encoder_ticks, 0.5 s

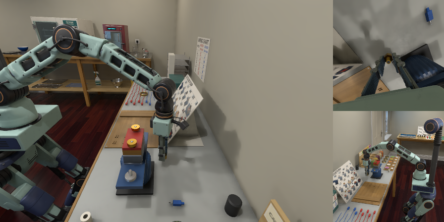R joints 1 55 -18 65 16 62 -3, 655 -115 56, 0 -1 -100, -28 -96 1, 28. Torso joints 337. Base. Camera 631 -600 514, 6 88 -47, 100 -5 3
2055,2671,1839,2787,2234,2757,2013,28,337,0,0,2048

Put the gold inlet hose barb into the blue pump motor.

2063,2579,1837,2686,2199,2947,1947,22,337,0,0,2048
